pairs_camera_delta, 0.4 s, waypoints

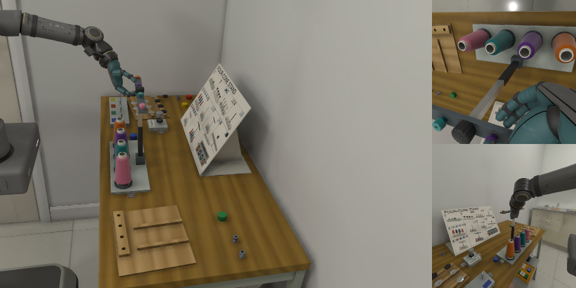R -265 -188 1248, 85 34 -40, -10 86 51, 27, tips 13 21 103, 18 60 105, 3 62 105. Base. Camera 780, 10 -86 -51

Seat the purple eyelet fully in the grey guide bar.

position x=+14 y=+2 z=+0 rotation rx=+0.0 ry=-0.1 rz=-0.1 grip=+5 thumb thumb_x=-1 thumb_y=-5 thumb_z=+1 index index_x=+0 index_y=+2 index_z=+1 middle middle_x=+0 middle_y=+0 middle_z=+1 | base forward=+0 left=+0 turn_left=+0.0
